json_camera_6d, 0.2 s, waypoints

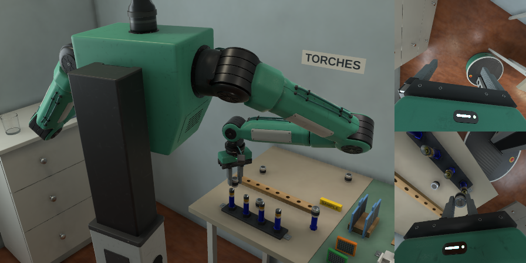R 135 178 1336, 4 90 44, -95 17 -26, 27. L -367 -76 1705, 4 90 44, 89 17 -42, 110. Base. Camera 1661, -4 -90 -44
{"right": {"position": [0.135, 0.178, 1.336], "rotation": [0.305, 0.411, -0.859, -0.951, 0.169, -0.257], "gripper": 0.027}, "left": {"position": [-0.367, -0.076, 1.705], "rotation": [0.454, -0.405, 0.794, 0.890, 0.170, -0.423], "gripper": 0.110}, "base": [0.000, 0.000, 0.000]}

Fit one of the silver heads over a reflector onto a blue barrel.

{"right": {"position": [0.124, 0.183, 1.334], "rotation": [0.515, 0.360, -0.778, -0.856, 0.256, -0.449], "gripper": 0.021}, "left": {"position": [-0.367, -0.076, 1.705], "rotation": [0.454, -0.404, 0.794, 0.890, 0.169, -0.423], "gripper": 0.110}, "base": [0.000, 0.000, 0.000]}
